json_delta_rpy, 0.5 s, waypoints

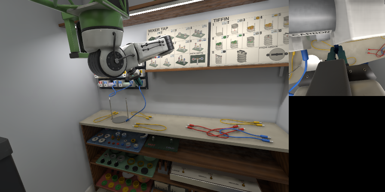R 897 111 293, 45 -27 -85, -1 -96 30, 14. Base. Camera -94 -295 476, 90 34 -26, 34 -94 -7

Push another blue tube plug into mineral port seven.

{"arm": {"position": {"x": -1.0, "y": 0.5, "z": 0.1}, "rotation": {"roll": 0.0, "pitch": 0.0, "yaw": 0.1}, "grip": 0.35}, "base": {"forward": 0.1, "left": 0.0, "turn_left": 0.0}}
